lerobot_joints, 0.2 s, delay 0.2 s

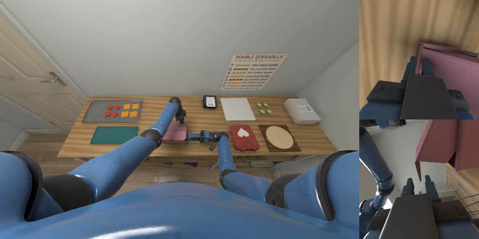R joints 12 7 63 86 -102 -19, 440 -71 162, 0 100 0, -2 0 -100, 30. L joints -19 39 43 13 -78 -76, 611 -22 102, -1 -23 -97, -100 5 0, 20. Torso joints 797. Base. Head 0 57. Camera 100 0 909, 54 0 -84, 0 -100 0
{"right_j1.pos": 12.3, "right_j2.pos": 7.4, "right_j3.pos": 62.6, "right_j4.pos": 85.8, "right_j5.pos": -101.6, "right_j6.pos": -19.2, "right_grip.pos": 32, "left_j1.pos": -19.3, "left_j2.pos": 38.7, "left_j3.pos": 43.2, "left_j4.pos": 12.9, "left_j5.pos": -78.3, "left_j6.pos": -75.6, "left_grip.pos": 21, "t1.pos": 796.9, "forward.pos": 0.0, "left.pos": 0.0, "turn_left.pos": 0.0, "pan.pos": -0.1, "tilt.pos": 57.1}

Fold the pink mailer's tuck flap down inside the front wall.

{"right_j1.pos": 15.3, "right_j2.pos": 8.2, "right_j3.pos": 61.5, "right_j4.pos": 84.6, "right_j5.pos": -104.4, "right_j6.pos": -19.7, "right_grip.pos": 32, "left_j1.pos": -19.4, "left_j2.pos": 38.6, "left_j3.pos": 43.0, "left_j4.pos": 12.9, "left_j5.pos": -78.2, "left_j6.pos": -75.7, "left_grip.pos": 21, "t1.pos": 796.7, "forward.pos": 0.0, "left.pos": -0.1, "turn_left.pos": 0.0, "pan.pos": -0.1, "tilt.pos": 57.1}
